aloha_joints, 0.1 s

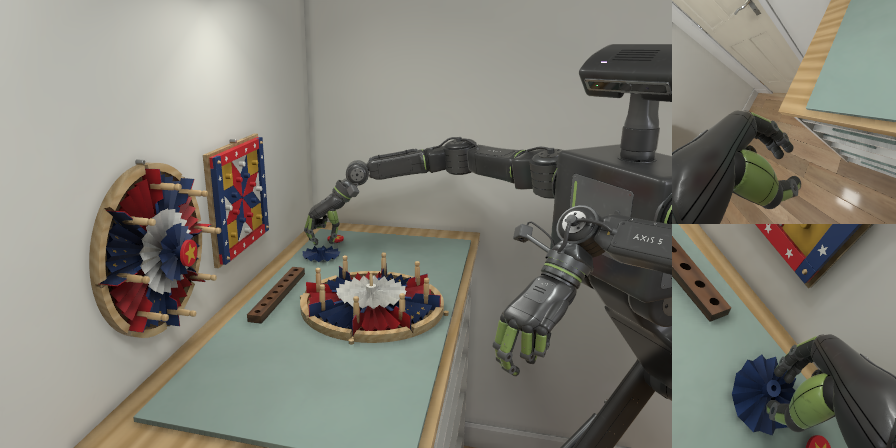R joints 78 81 -87 61 97 -44 -7, 477 -666 914, 0 0 -100, 96 -28 0, 30, tips 15 24 125, 24 69 125, 6 69 125, -10 40 66, -21 39 59. L joints 108 60 -103 135 61 -86 91, 419 220 1007, 1 1 -100, -97 -25 -1, 30, tips 15 -24 124, 24 -69 126, 6 -69 125, -10 -40 66, -22 -39 59. Torso joints 410. Base. Camera 926 898 1511, -28 -90 -32, -95 31 -3
[1.889, 1.041, -1.792, 2.350, 1.064, -1.498, 1.591, 0.31, 0.015, -0.024, 0.124, 0.024, -0.069, 0.126, 0.006, -0.069, 0.125, -0.010, -0.040, 0.066, -0.022, -0.039, 0.059, 1.356, 1.419, -1.520, 1.063, 1.694, -0.765, -0.118, 0.31, 0.015, 0.024, 0.125, 0.024, 0.069, 0.125, 0.006, 0.069, 0.125, -0.010, 0.040, 0.066, -0.021, 0.039, 0.059, 0.410, 0.000, 0.000, 0.000]

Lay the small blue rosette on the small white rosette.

[1.888, 1.040, -1.792, 2.349, 1.064, -1.497, 1.591, 0.32, 0.015, -0.025, 0.124, 0.024, -0.070, 0.126, 0.006, -0.069, 0.125, -0.010, -0.040, 0.065, -0.021, -0.039, 0.059, 1.331, 1.393, -1.520, 1.015, 1.729, -0.745, -0.157, 0.31, 0.015, 0.024, 0.125, 0.024, 0.070, 0.125, 0.006, 0.069, 0.125, -0.010, 0.040, 0.066, -0.021, 0.039, 0.059, 0.410, 0.000, 0.000, 0.000]
